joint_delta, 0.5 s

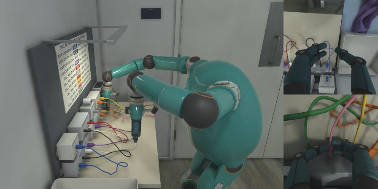R joints 88 58 -83 63 95 -71 -71, 608 -329 28, 8 1 -100, -8 100 0, 3, tips 0 -11 129, 12 8 131, -12 9 131. L joints 99 88 -71 126 104 -87 -29, 380 265 198, 4 0 -100, 0 100 0, 21, tips 0 20 145, 12 -18 146, -12 -18 147. Torso joints 460. Base. Camera 338 1010 682, 2 -93 -38, -100 -2 -1

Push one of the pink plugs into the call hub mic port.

R495514502527489514518497t500521483i500482488m500481487 L500498499498500500499501t500500500i500500500m500500500 B501500501
